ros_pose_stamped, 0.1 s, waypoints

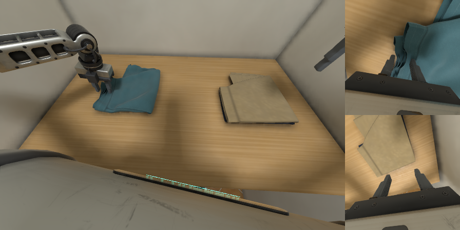R 449 -346 232, 0 0 -100, -1 -100 0, 63. L 415 392 39, -4 18 -98, 20 -96 -18, 40. Base. Head 12 57. Camera 108 14 412, 53 11 -84, 20 -98 0
right_pose: {position: {x: 0.4492, y: -0.3458, z: 0.2315}, orientation: {x: -1.000, y: 0.006, z: -0.002, w: 0.000}}
right_gripper: {position: 0.0631}
left_pose: {position: {x: 0.4154, y: 0.3923, z: 0.0387}, orientation: {x: -0.991, y: -0.102, z: 0.011, w: 0.091}}
left_gripper: {position: 0.0404}
base: {forward: 0.0000, left: 0.0000, turn_left: 0.000}
head: {pan: 0.203, tilt: 0.998}

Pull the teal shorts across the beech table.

right_pose: {position: {x: 0.4489, y: -0.3460, z: 0.2317}, orientation: {x: -1.000, y: 0.008, z: -0.001, w: 0.000}}
left_pose: {position: {x: 0.4120, y: 0.4047, z: 0.0387}, orientation: {x: -0.986, y: -0.101, z: 0.015, w: 0.129}}
left_gripper: {position: 0.0407}
base: {forward: 0.0000, left: -0.0001, turn_left: -0.001}
head: {pan: 0.213, tilt: 0.990}
